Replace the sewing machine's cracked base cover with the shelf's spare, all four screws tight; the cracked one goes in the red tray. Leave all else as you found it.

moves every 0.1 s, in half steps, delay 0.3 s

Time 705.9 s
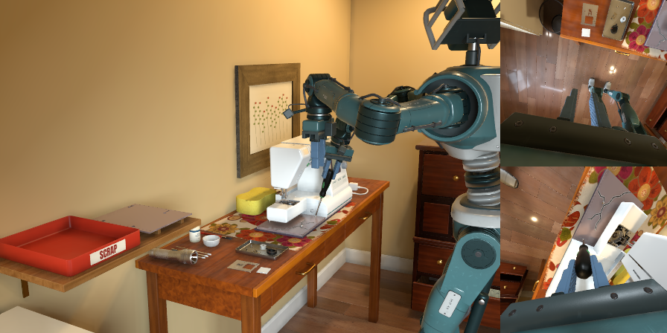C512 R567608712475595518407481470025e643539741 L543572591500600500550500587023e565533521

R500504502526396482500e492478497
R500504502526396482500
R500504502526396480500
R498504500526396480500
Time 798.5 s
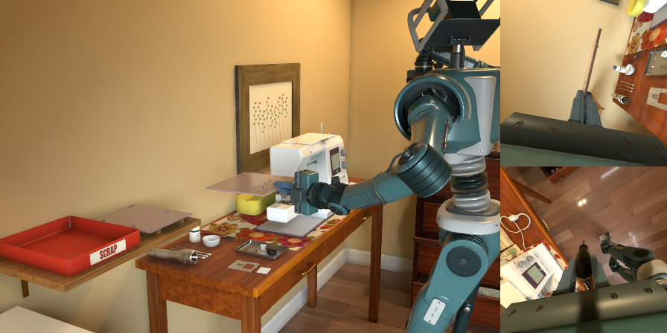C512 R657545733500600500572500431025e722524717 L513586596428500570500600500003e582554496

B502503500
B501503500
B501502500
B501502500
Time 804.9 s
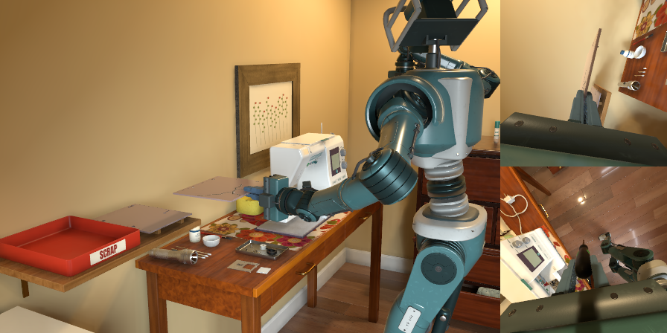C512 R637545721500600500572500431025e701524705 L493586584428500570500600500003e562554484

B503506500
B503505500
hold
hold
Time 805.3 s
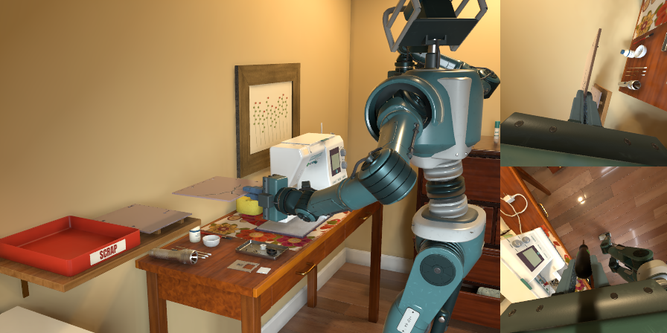C512 R635545720500600500572500431025e700524704 L492586583428500570500600500003e560554483

B500500500
hold
B501502500
hold
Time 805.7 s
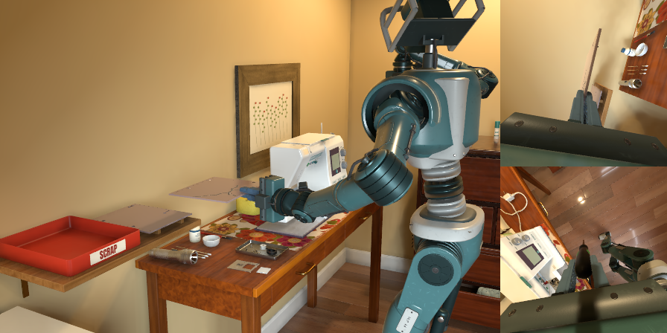C512 R634545720500600500572500431025e699524704 L491586582428500570500600500003e559554482

B501502500
B501502501
B502502500
B502503500
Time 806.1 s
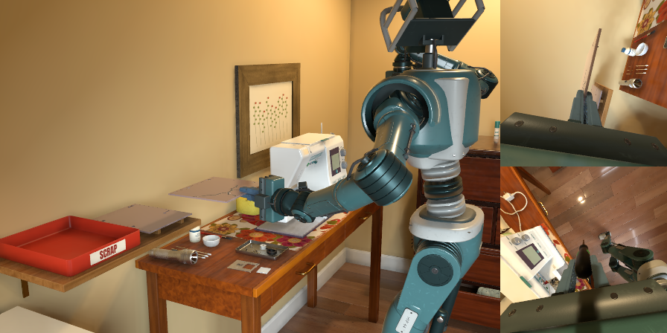C512 R634545719500600500572500431025e699524703 L490586582428500570500600500003e559554482

B502503500
B502503500
B502503500
B502504500
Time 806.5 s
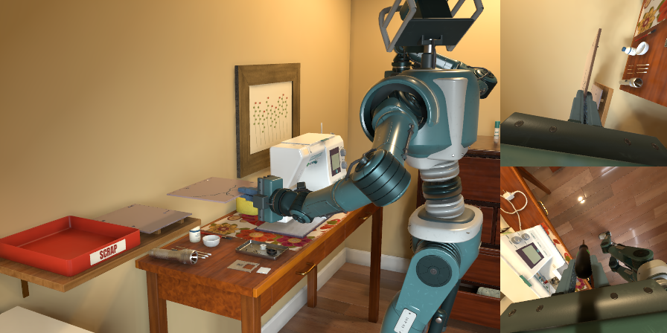C512 R632545719500600500572500431025e697524703 L489586581428500570500600500003e558554481

B502504500
B502504500
B502504500
B502504500
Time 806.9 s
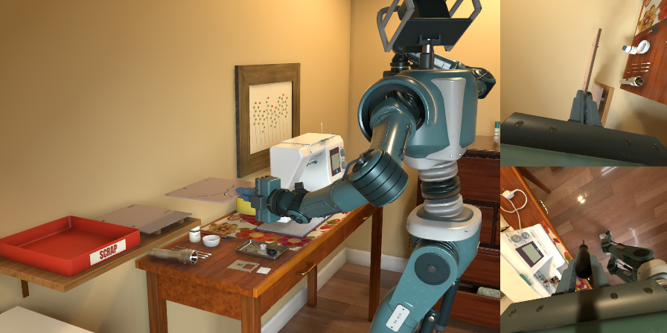C512 R631545718500600500572500431025e696524702 L488586580428500570500600500003e556554481

B503505500
B503505500
B503505500
B502504500
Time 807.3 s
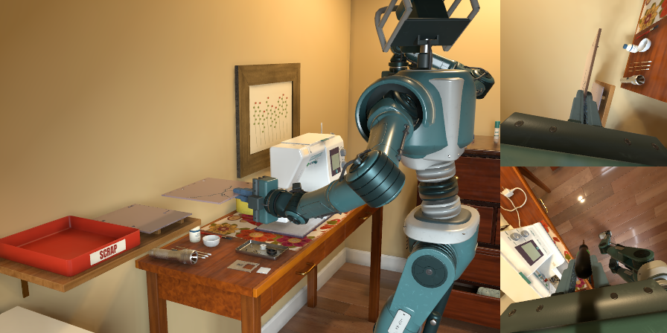C512 R629545717500600500572500431025e694524701 L486586579428500570500600500003e554554479

B502504501
B503505501
B503505500
B503505500
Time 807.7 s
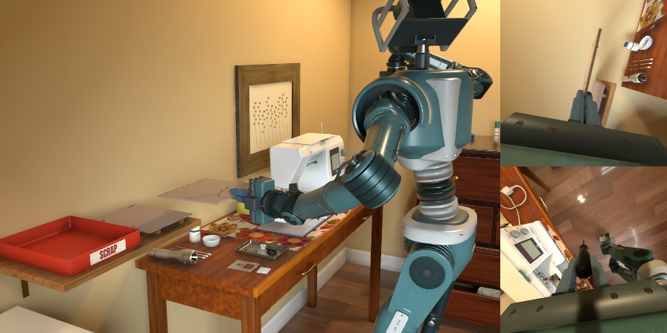C512 R627545716500600500572500431025e692524699 L484586578428500570500600500003e552554478

B503505500
B502504500
B502504500
B502504500
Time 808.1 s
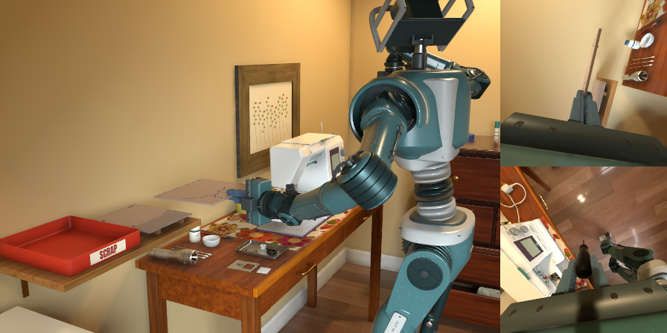C512 R625545715500600500572500431025e690524699 L482586577428500570500600500003e551554477

B503504500
B502504500
B502504500
B502504500
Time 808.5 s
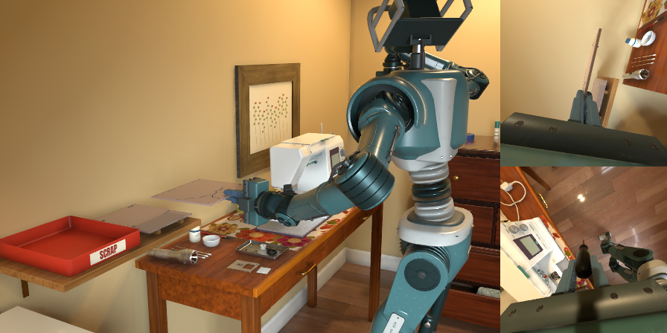C512 R623545713500600500572500431025e688524697 L480586575428500570500600500003e548554476

B502503500
B502503500
hold
B501502500
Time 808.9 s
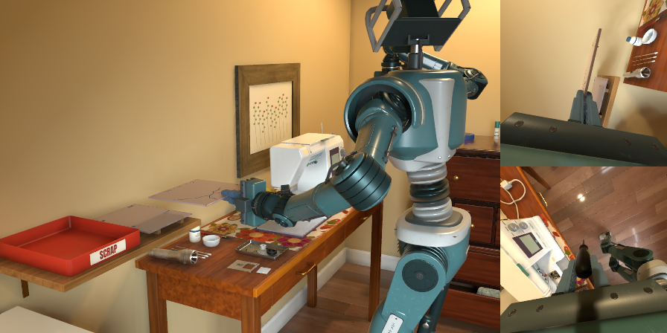C512 R622545712500600500572500431025e686524696 L479586574428500570500600500003e547554475

B501502500
B501502500
B501502500
hold
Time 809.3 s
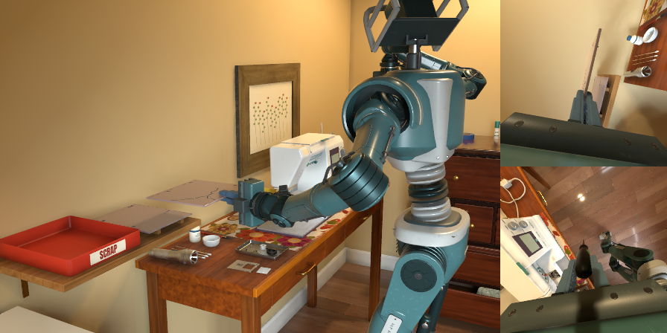C512 R621545712500600500572500431025e685524696 L478586574428500570500600500003e546554474

hold
hold
B501501500
B502501500
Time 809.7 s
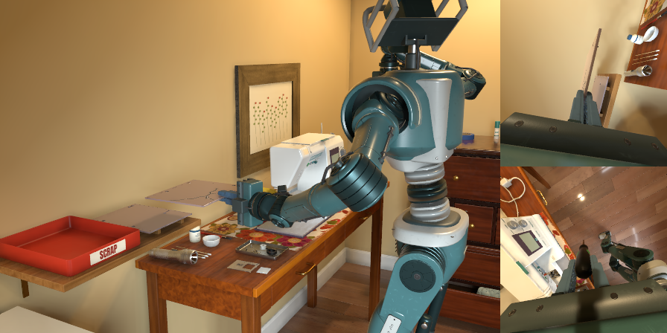C512 R620545711500600500572500431025e685524695 L477586573428500570500600500003e545554474

B504502500
B506502500
B507503500
B508503500
B509503500
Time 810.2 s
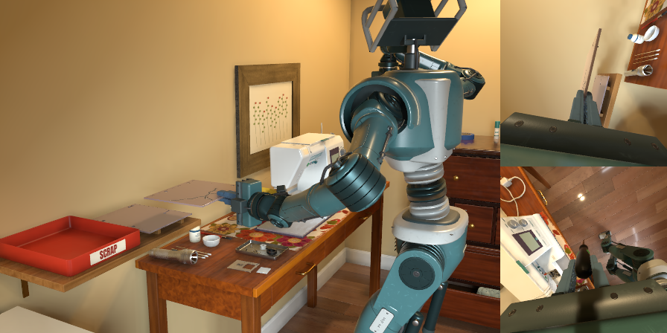C512 R619545711500600500572500431025e684524695 L476586573428500570500600500003e544554474

B508503500
B507503500
B505502500
hold
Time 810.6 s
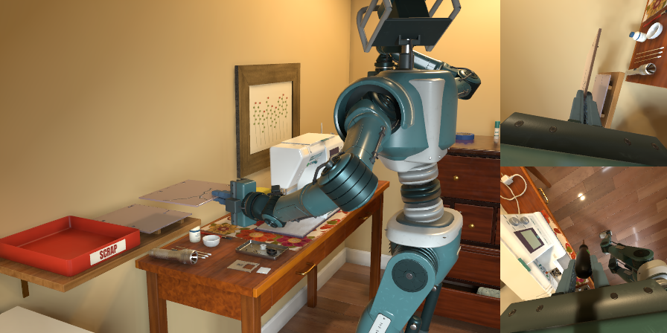C512 R615545712500600500572500431025e680524696 L472586574428500570500600500003e541554475

B501501500
hold
hold
B501500500
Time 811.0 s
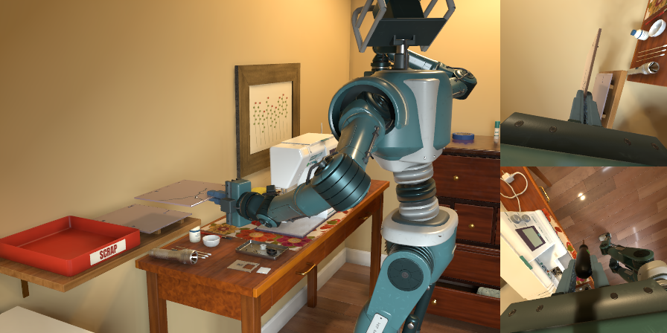C512 R613545712500600500572500431025e678524696 L470586574428500570500600500003e538554475

hold
B502501500
hold
B502501500
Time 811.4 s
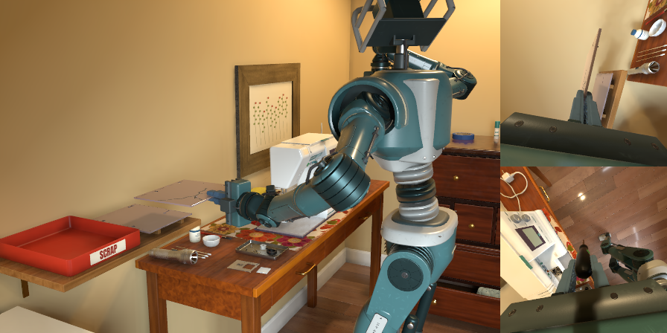C512 R613545712500600500572500431025e678524696 L470586574428500570500600500003e538554475

B503501500
B504501500
B503501500
B503501500
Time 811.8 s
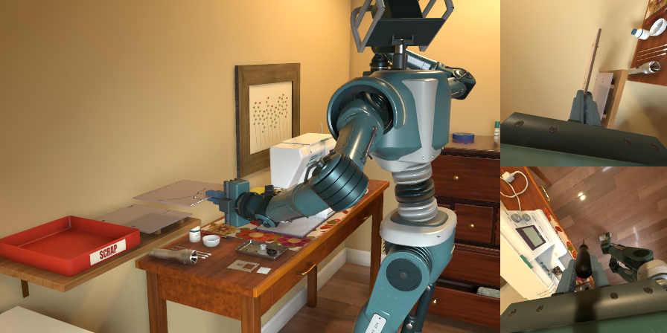C512 R612545712500600500572500431025e677524696 L469586574428500570500600500003e537554475

B503502500
B504502500
B504502500
B505501500
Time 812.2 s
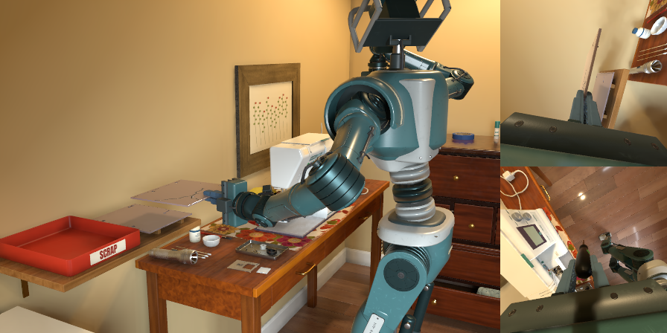C512 R610545713500600500572500431025e675524697 L467586575428500570500600500003e535554475

B505501500
B505502500
B504502500
B504502500
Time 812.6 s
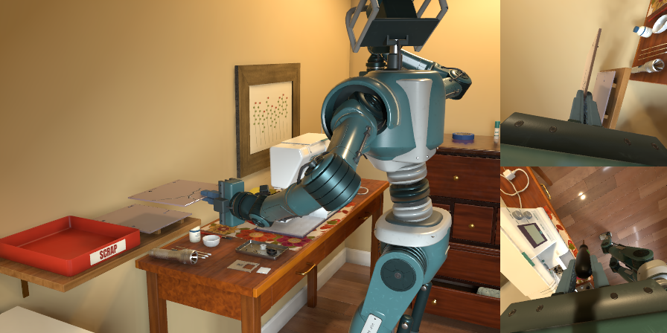C512 R608545713500600500572500431025e673524697 L465586575428500570500600500003e533554476

B505502500
B505502500
B505502500
B505502500
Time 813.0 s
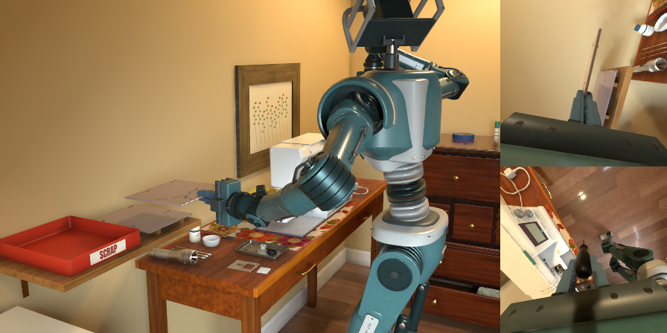C512 R606545713500600500572500431025e671524697 L463586575428500570500600500003e532554476

B505502500
B505502500
B505502500
B505502500
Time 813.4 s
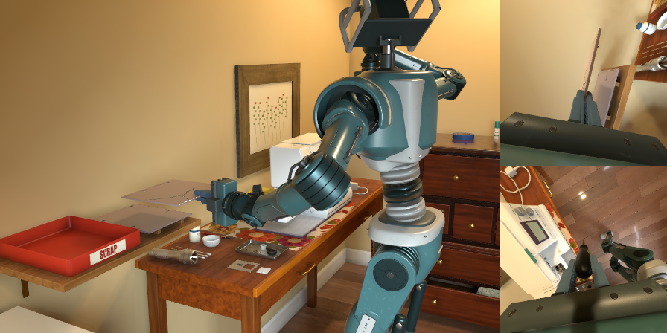C512 R604545714500600500572500431025e669524698 L461586576428500570500600500003e529554476

B505502500
B505502500
B505502500
B504502500
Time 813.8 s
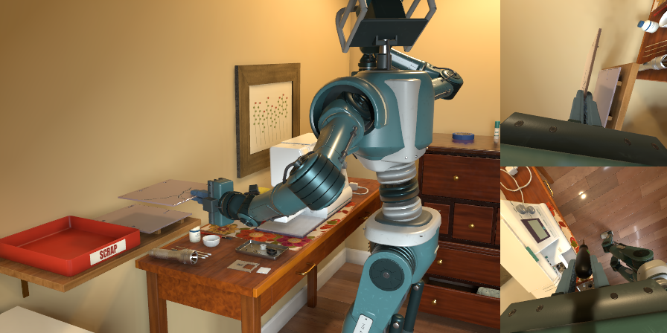C512 R601545714500600500572500431025e666524698 L458586576428500570500600500003e526554477

B504501500
B504501500
B504502500
B503502500
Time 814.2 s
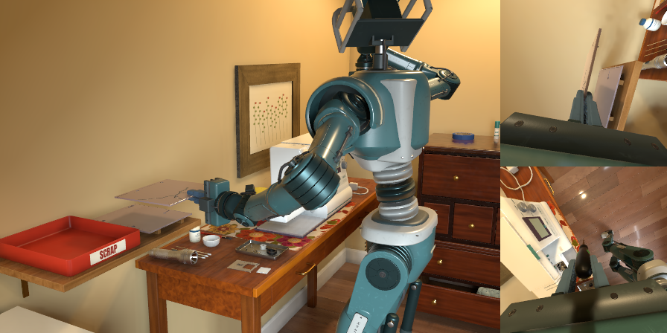C512 R599545714500600500572500431025e664524698 L456586576428500570500600500003e524554477

B503501501
B503501501
B503501500
B502501499
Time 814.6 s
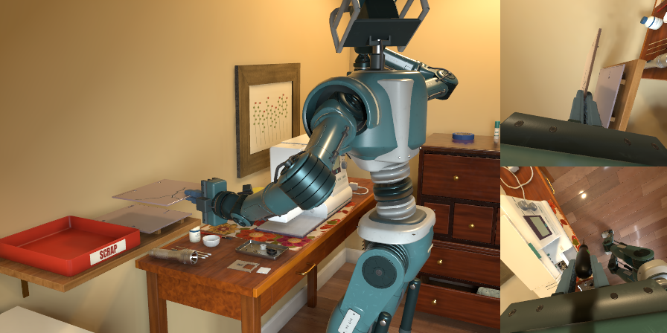C512 R597545714500600500572500431025e662524699 L454586576428500569500600500003e523554477

B502501500
hold
B502500500
hold
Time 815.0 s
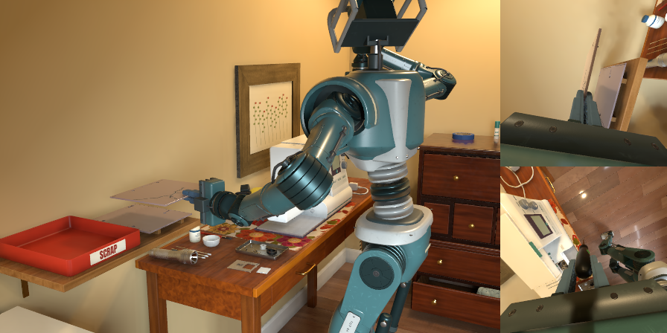C512 R596545715500600500572500431025e661524699 L453586577428500569500600500003e522554477

hold
hold
B503502500
B512505500
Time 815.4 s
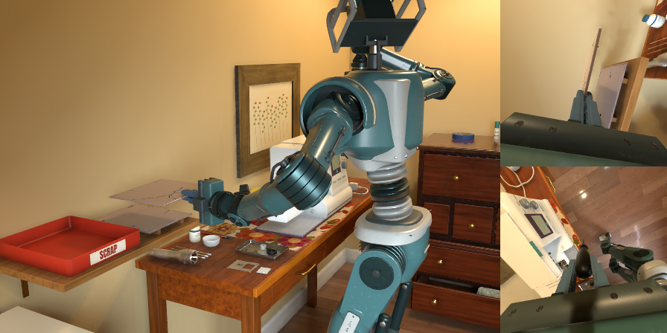C512 R595545715500600500572500431025e660524699 L453586577428500569500600500003e521554477

B521508500
B521509500
B512505500
hold
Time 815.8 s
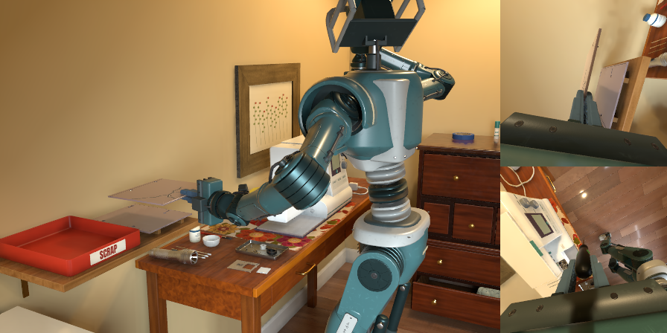C512 R593545715499600500572501431025e656524700 L450586577428500569500600500003e516554478

hold
hold
hold
hold
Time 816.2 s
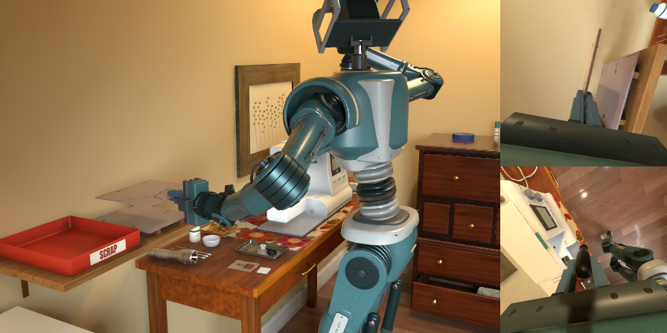C512 R587545716500600500572500431025e652524700 L444586578428500570500600500003e513554478

hold
hold
L500496500500484502500
L502492500502468502500
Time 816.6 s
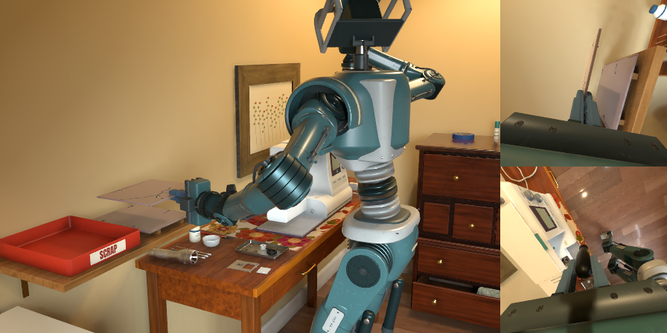C512 R587545716500600500572500431025e652524700 L445586578428500569500600500003e513554478

L502490500502462500500
L500490500500464500500
L498492502500464502500
L496492502500464502500
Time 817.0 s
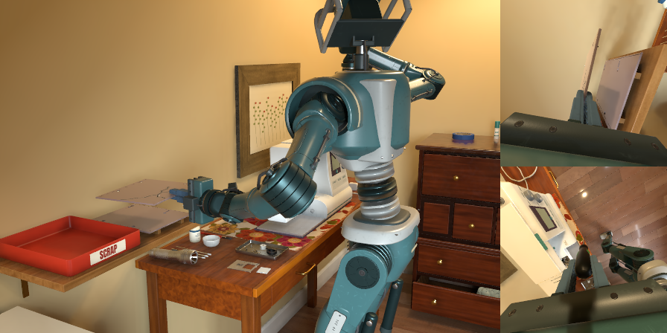C512 R587545716500600500572500431025e652524700 L445585578418500557500600501003e517563481

L494492501500464500500e509580555
L490492499500464500500e506576564
L484494497500464502500e505574572
L480496496500464502500e503568578
